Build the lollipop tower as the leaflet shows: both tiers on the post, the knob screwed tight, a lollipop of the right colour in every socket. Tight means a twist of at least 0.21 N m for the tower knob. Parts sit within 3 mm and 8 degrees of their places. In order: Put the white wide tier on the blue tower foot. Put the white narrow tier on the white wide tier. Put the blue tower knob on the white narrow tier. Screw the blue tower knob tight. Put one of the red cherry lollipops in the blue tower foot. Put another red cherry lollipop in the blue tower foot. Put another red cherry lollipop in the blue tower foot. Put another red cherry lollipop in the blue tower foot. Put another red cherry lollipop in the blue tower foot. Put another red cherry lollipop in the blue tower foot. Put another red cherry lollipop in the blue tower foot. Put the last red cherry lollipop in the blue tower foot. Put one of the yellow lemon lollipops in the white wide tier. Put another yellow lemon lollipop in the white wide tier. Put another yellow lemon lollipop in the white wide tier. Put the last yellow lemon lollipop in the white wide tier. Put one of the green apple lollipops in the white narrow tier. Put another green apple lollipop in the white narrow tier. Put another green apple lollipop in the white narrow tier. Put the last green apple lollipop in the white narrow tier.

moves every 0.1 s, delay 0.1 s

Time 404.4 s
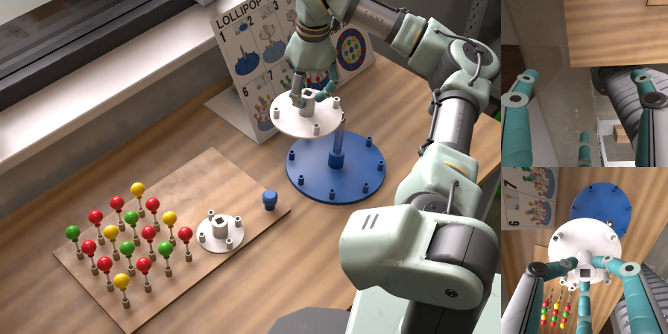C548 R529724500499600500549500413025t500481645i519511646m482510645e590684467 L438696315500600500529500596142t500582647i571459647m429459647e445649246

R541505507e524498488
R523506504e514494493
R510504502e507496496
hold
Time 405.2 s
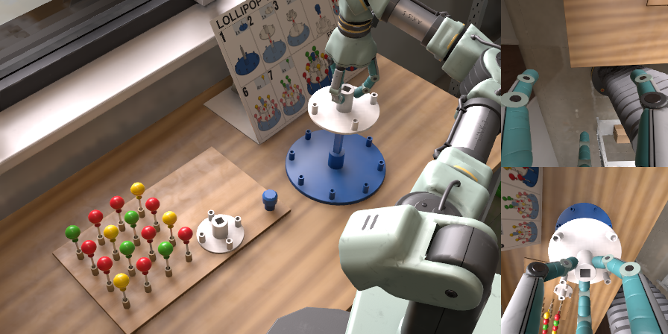C548 R545726504500600500549500413025t500480645i519511646m482510645e600684462 L438696315500600500529500596142t500582647i571459647m429459647e445650246

hold
hold
R499502500
R499507500
R499512500
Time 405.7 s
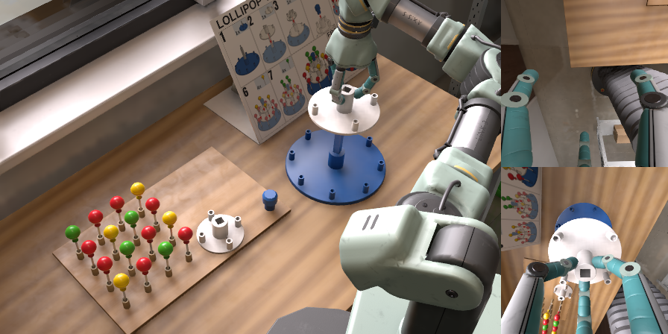C548 R546727504500600500548500413025t500480645i519511646m482510645e600684462 L438696315500600500529500596142t500582647i571459647m429459647e445650246

R500515499
R500516499
R500517499
R501521499
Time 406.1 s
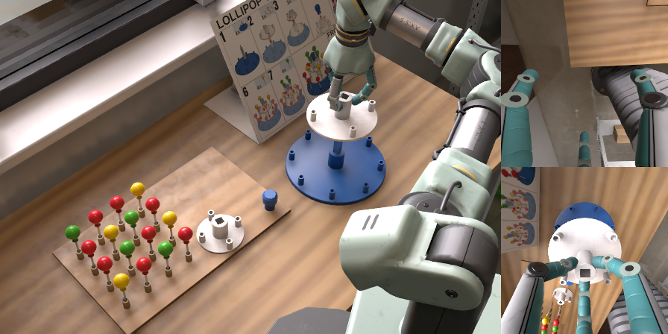C548 R545732505500600500549500413025t500480645i519511646m482510645e600685462 L438696315500600500529500596142t500582647i571459647m429459647e445650246

R501527499
R501535499e501512498
R501539498i483489490
R501539498
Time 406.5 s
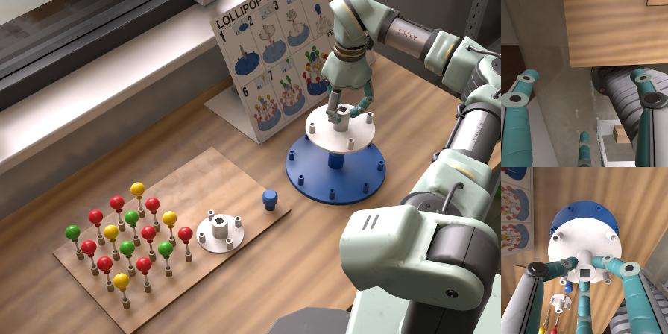C548 R545742505500600500549500413025t500480645i519511646m482510645e601688462 L438696315500600500529500596142t500582647i571459647m429459647e445650246

R501535498
R501525499
R501516499t500510496i487491493m513493494
R501507498t500503499i495497498m505498498
